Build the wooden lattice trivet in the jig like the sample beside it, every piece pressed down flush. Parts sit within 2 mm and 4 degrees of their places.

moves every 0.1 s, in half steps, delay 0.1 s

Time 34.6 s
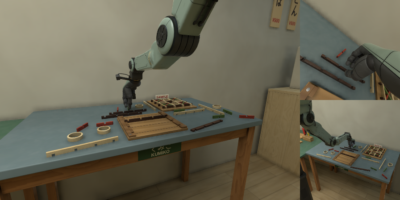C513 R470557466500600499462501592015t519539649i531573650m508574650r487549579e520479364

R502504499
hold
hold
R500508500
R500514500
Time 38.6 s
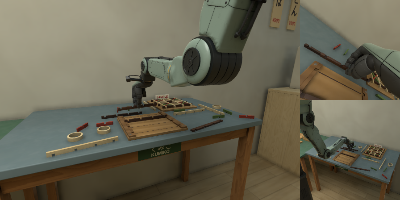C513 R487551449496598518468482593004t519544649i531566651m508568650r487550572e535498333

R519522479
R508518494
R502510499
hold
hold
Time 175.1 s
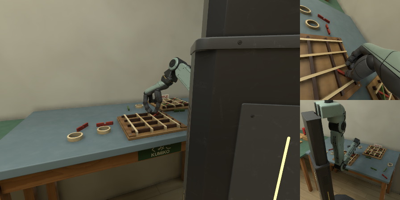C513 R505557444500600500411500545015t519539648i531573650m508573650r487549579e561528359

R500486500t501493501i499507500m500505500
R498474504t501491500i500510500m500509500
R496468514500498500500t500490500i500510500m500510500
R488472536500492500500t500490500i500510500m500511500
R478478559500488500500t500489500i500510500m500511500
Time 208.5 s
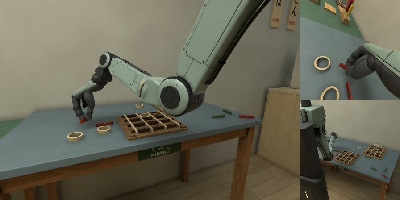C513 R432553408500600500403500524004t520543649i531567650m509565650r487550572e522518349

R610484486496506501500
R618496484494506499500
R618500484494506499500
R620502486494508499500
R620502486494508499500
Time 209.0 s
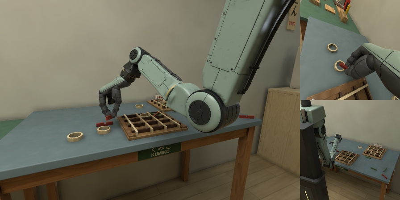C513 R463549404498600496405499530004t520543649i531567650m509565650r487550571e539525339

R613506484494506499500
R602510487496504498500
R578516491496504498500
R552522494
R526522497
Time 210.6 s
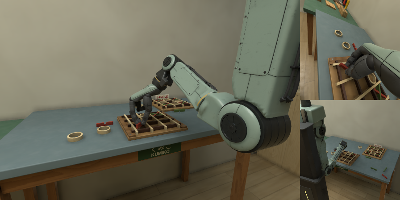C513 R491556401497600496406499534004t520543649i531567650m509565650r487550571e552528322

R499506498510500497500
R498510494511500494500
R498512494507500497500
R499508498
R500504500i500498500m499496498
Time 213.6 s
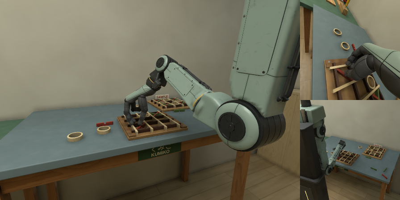C513 R487557403500600501406500534015t520539649i531573650m508573649r487549580e551528324

R502490499t500493500i500508500m500507501
R494478499t500490500i500511500m500510501
R484470500500502500500t500489500i500511500m500511500
R463474499500506500500t500489500i500510500m500511500
R439480498498510501500t500489500i500510500m500511500
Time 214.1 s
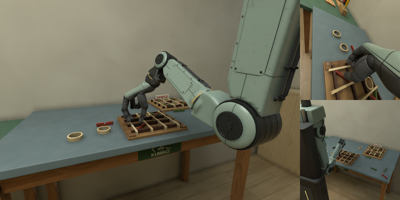C513 R485553403500600501406500534035t520529649i531584650m508583650r487549580e550528325

R417490495498514501500t500489500i500510500m500511500
R404498495500516500500t500491500i500509500m500509500
R401506495500516500500
R409514496501514502500
R432524495501510502500
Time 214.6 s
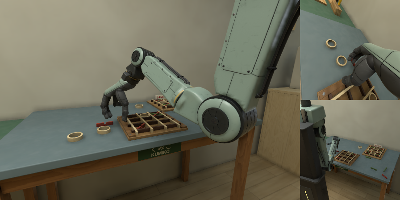C513 R463551402501600500411501546065t519514649i531598650m508599650r487549580e543527332

R456530497501508502500
R479526499
R493520501
hold
hold
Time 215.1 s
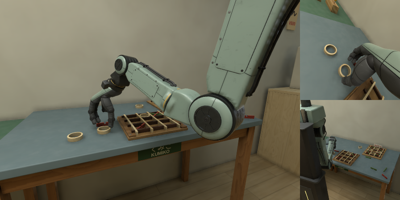C513 R452558401501600500414500552066t519514649i531599650m508599650r487549580e539526333

hold
R501512502t500506500i500497500m500496500
R501524502t500508500i500495500m500494500
R502526499i500495500
R502518499t500504500i500495500m500494500
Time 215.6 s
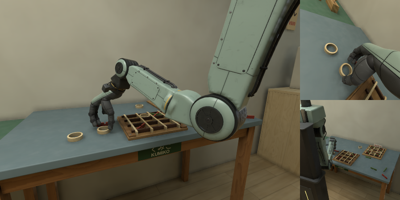C513 R452561401500600500414500552059t520518649i531597650m508596650r487549580e540526332

R500510500t500504500i500495500m500494500
Ri500495500m500494500
R500500500t500499500i500494500m500499500
Rt500502499i500499500m500498499
Rt500507499i500499500m500497499r500500498
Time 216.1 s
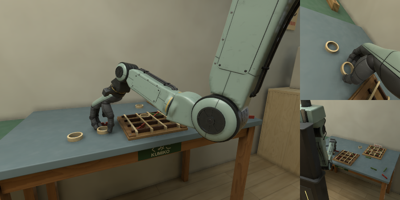C513 R452563401500600500414500552049t520521649i531590650m508589651r487549580e540527331

Rr500500496
Ri499498499m500497499
Rm500496499r500500496
R500498500r500500497
R500490500r500501497
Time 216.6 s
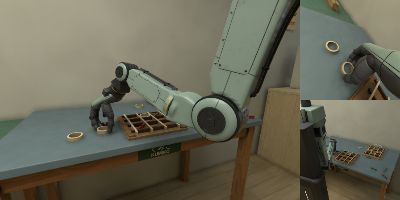C513 R452563401500600500414500552048t519522649i531590650m508589650r487549575e540527331

R501480502
R507468502498502501500
R515458506498506501500r500501499
R537456517497514500500
R560462526496522498500
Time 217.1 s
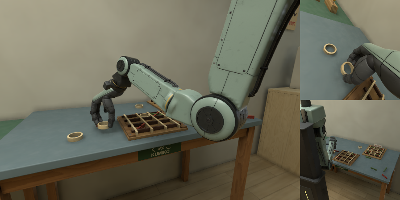C513 R454557401499600500415500553048t519522649i530590650m508589650r487550572e540527332

R582476534494530499500
R594488540493534501500
R595498542493534501500
R590504538493532501500
R567512529496526501500
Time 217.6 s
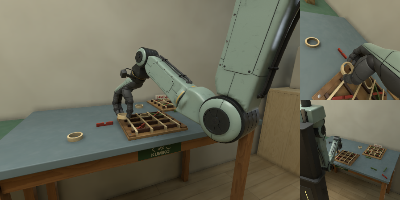C513 R475551411498600495433503574048t519522649i530590650m508589650r487550572e545527330

R543516519499518498500
R523516510
R508512504
R501508502500500500500
hold
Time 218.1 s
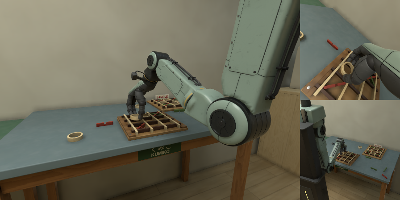C513 R486554416497600493444504583048t519522649i530590650m508589650r487550572e548528328

hold
hold
R497502500500500497500
R497506500502500496500
R497510500500500497500
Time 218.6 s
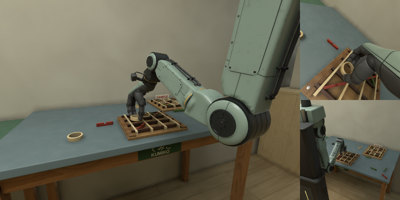C513 R486555416498600493444505583048t519522649i530590650m508589650r487550572e548528328

R500510500
R502506506
R503502507502500499500
R501502502506500498500
R497502497510500497500
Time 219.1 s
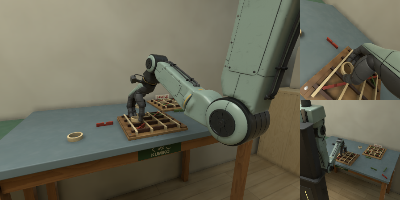C513 R486557417499600494444505583048t519522649i530590650m508589650r487550572e548528329

R498502494512500496500
R499502496509500495500
hold
hold
R500500500
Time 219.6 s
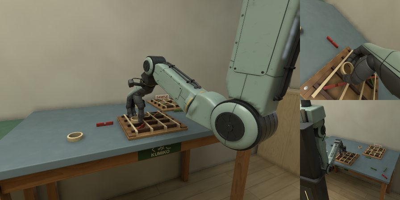C513 R486557416502600501444500583048t519522649i530590650m508589650r487550572e549528325

hold
Rt500504499i500498500m500498499
R500502500t500501500i500499500m500499500
Rt500499500i500501500m500501500
hold
R500500500t500499500i500502500m500501500
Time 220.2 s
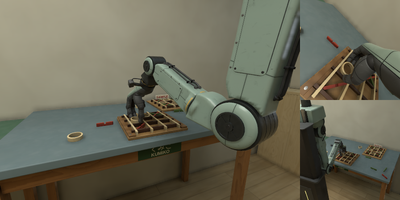C513 R486557416502600501444500583050t519521649i531590650m508590650r487550572e550528325

R500498500i500502500m500501500
Rt500497500i500504500m500503500
R500498500t500496500i500504500m500505500r500500501
Rt500497500i500502500r500499504
Rr500499506
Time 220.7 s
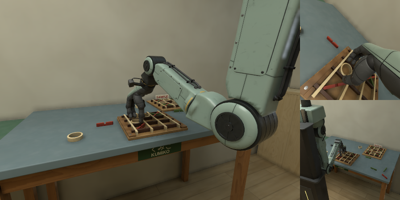C513 R486557416502600501444500583058t519517649i531595650m508594650r487550572e549528325

Rr500499506
R498498501r500499504
R497496505500500503500
R493494511498500504500
R491498515
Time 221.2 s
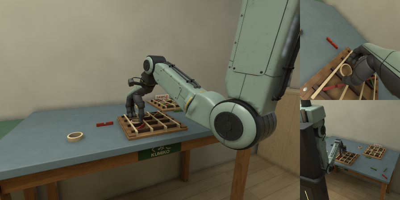C513 R485557417501600501444500583059t519517649i531595650m508595650r487548579e549528326

R490502513
R493508508
R497510503
R502508499
hold
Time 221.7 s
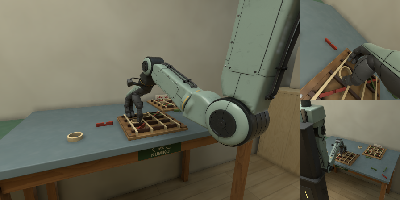C513 R483557419500600500444500583059t519517649i531595650m508595650r487548579e548528328

Rt501500500
hold
R500504500t500502500i500499501m500498500
R500496500t500505500i500495501m500494500
R499488498t500509500i500492500m500491500
R494478499501502502500t500511500i500490500m500490500
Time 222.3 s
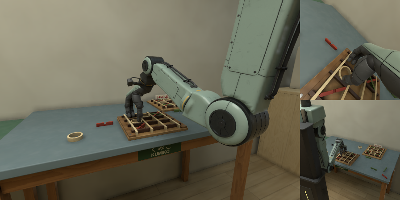C513 R484557419500600500444500583052t519520649i531592651m508591650r487548579e548528328

R484472500t500511500i500489500m500489500
R462474500500506500500t500510500m500494500
R439482500500510500500t500503500i500494500m500494500
R416490501500512500500t500504500i500496500m500496500
R402498499500514500500t500502499i500497499m500498499
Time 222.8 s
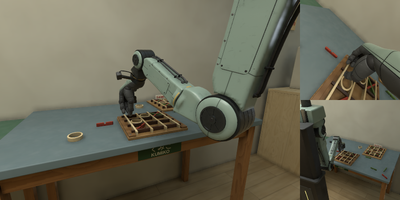C513 R473551419500600500449500586027t519533649i531579650m508579650r487548579e543527332

R399506499500516500500t500505499i500496499m500497499r500500497
R406516498500514500500t500502500i500499500m500499500r500500501
R429524498500510500500t500501500i500499500m500499500r500500501
R456528499501506502500t500503499i500498499m500498499r500500498
R480526501t500499500i500501500m500501500r500500501
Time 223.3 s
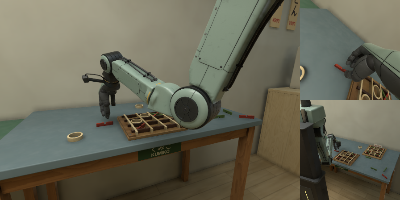C513 R450555418501600500460501592020t520537648i531575650m508576650r487548579e529523340

R494520499m500501500r500500501
Rt500498501m500501501
R502504499
hold
hold
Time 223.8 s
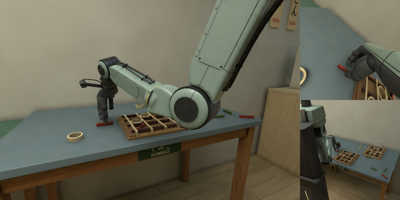C513 R448559418500600500460500592021t520536649i531576650m508576650r487548580e528523339

R501512502t500502500i500498500m500498500
R501524502t500506500i500495500m500495500
R500524500i500495500m500495500
R500516500t500505500i500495500m500494500
R500508500t500505500i500495500m500494500
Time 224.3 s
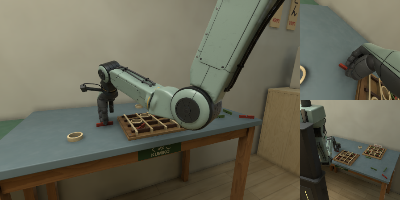C513 R448563418500600500460500592011t520541649i531572650m508571650r487548580e529523339

Rt500504500i500495500m500494500
Rt500505500i500494500m500494500
Rt500502499i500499499m500498499
Rt500506498i499498499m500498498r500500497
Rr500500496
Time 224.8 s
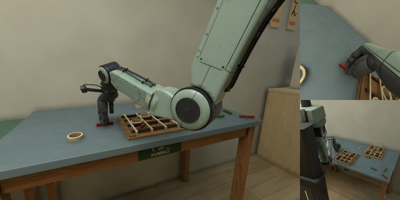C513 R448563418500600500460500592004t520543649i531567650m508566651r487548580e529523339

Rt500508498i499497499m500496498
Rt500507498i500496499r500500497
Rr500500497
R500492500
R500480500500502500500r500501497
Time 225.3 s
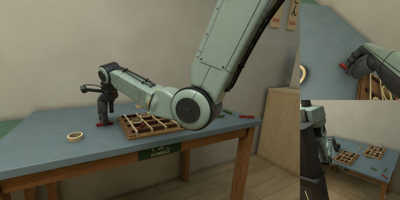C513 R448563418500600500460500592003t520544649i531567650m509567650r487549574e529523339

R504466502500504500500
R511458504498506501500
R526456510498518501500
R541460516500530503500
R556474522500538503500
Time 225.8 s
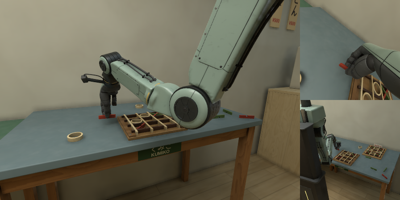C513 R452553420499600500470500596003t520544649i531567650m509567650r487550571e529523340

R568488527498546504500
R572496529499550506500
R573500526501550504500
R570504526501546502500
R563506524501542502500t501507498i499497499r500501500
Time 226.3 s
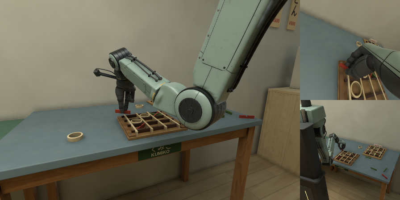C513 R470551427494600501514500599003t520544649i531567650m509567650r487550571e532524340

R548510518501534502500
R530516512500522500500
R515516506500510500500
R504512502500504500500
hold
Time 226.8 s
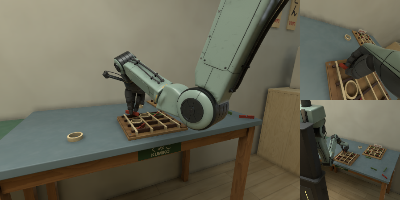C513 R480554431492600503535500594003t520544649i531567650m509566650r487550571e533524340

hold
R500500500
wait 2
R500504500500502500500
R501508502500504503500
R501508502
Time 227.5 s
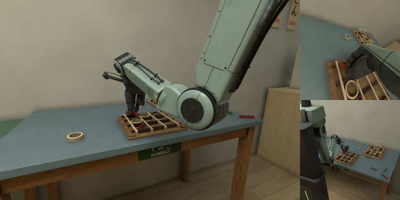C513 R480555431493600503536500593003t520544649i531567650m509566650r487550571e533524340

R502508499
R505506496
R507504497499500498500
R503504497498500494500
R497506500497500490500
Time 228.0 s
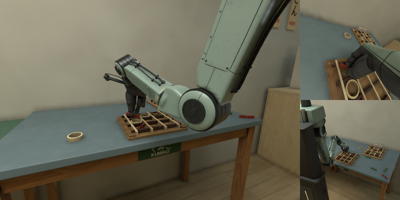C513 R481557431492600503537500593003t520544649i531567650m509566650r487550571e534524339

R494512502497500490500
R495512504497500493500
R498508501
hold
R500500500
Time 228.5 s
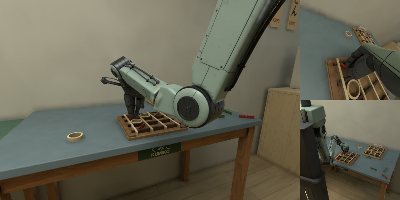C513 R480559431499600500537500593003t520544649i531567650m509566650r487550571e531523341

hold
Rt502505499m499497499
R500502500t501502500i500499500m500499500
Rt500499500i500501500m500501500
R500500500
R500498500i500501500m500501500
R500496500t500499500i500501500m500501500
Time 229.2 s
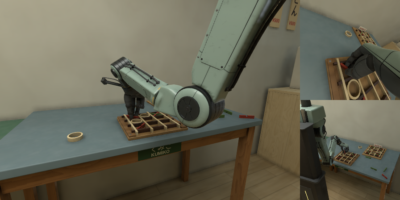C513 R480559431499600500537500593006t520543649i531568650m509568650r487550571e531523341

Rt500497500i500503500m500503500
Rt500495500i500505500m500506500r500499502
Rt500497500r500499505
Ri500503500m500503500r500499506
Rr500499505
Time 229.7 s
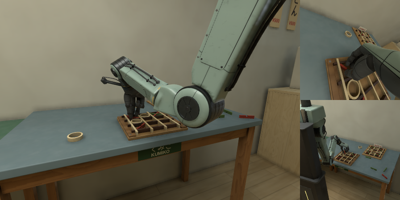C513 R480559431499600500537500593014t520539649i531571650m509573650r487549574e531523342

R500498500r500499503
R500492500499500498500i500502500
R501486502i500502500r500500501
R502488509i499500500
R505492516i500499500
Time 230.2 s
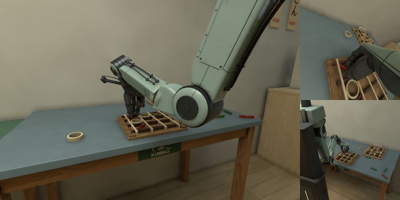C513 R480557431500600500537500593016t520539649i531574650m509574650r487548579e531523342

R508496519i500499500
R509502518
R506508511
R501512504502500499500
R500508500
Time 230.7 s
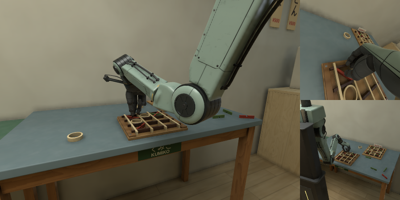C513 R482557435500600500537500593016t520539649i531573650m509574650r487549579e530522344

hold
Rm499500500
Rt500500499
Rt500499499i500502500m499501499
R500496500t500495499i500506500m500505499
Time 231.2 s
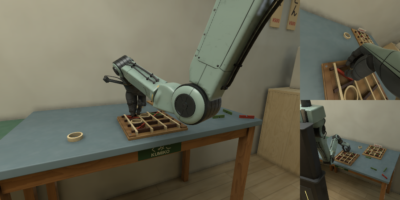C513 R482558436500600500537500593015t520539649i531573650m508573650r487549579e530522344

R500488500t500492500i500511500m500509500
R501474507t500490501i500511500m501510501
R503468516500496500500t500489501i500510500m500510501
R501470540500490500500t500489500i500509500m500510500
R503476567500484500500t500489500i500510500m500511500
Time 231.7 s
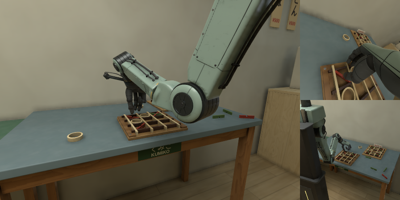C513 R482553437500600500536500593038t520528649i531586650m508585650r487549579e529522346

R504488592500478500500t500489500i500510500m500511500
R506496606500474500500t500492500i500508500m500508500
R505498611500472500500i500504500
R506498613501472502500
R507500615501472502500t500499500
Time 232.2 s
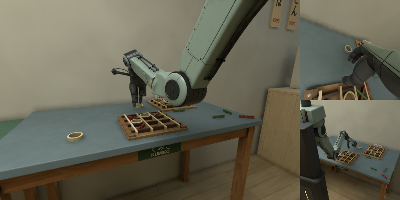C513 R482550462501600499516501599066t519514649i531599650m508599650r487549579e526514362

R506502613503472500500
R505506602504476502500
R505514589503478503500
R504522572501482502500
R501530553503488500500
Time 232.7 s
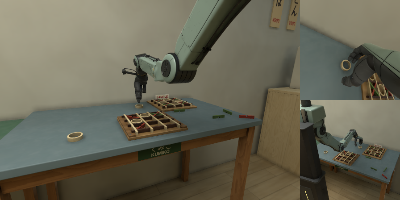C513 R484552491501600499491501600067t519513649i531599650m508599650r487549579e525500383

R499532531504492502500
R500526513
R501516502
hold
R499502498
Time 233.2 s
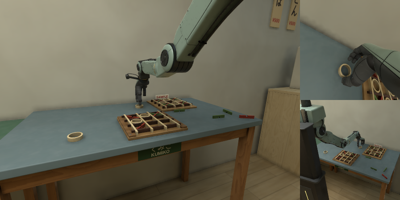C513 R484558499500600500485500599067t519513649i531599650m508599650r487549579e525493390

hold
Rt500501500
R500508500t500504500i500496500m500496500
R500520500t500505500i500495500m500495500
R500524500t500505500i500495500m500495500
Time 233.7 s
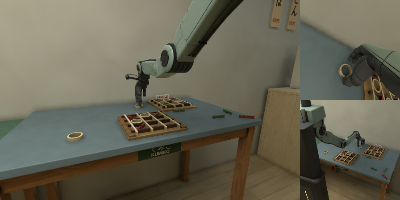C513 R484559499500600500485500599065t519514649i531598650m508599650r487549579e525493390

R500520500t500504500i500495500m500495500
R500512500t500504500i500495500m500495500
Rt500504500i500495500m500495500
Rt500504500i500495500m500495500
Rt500499500i500495500m500499500
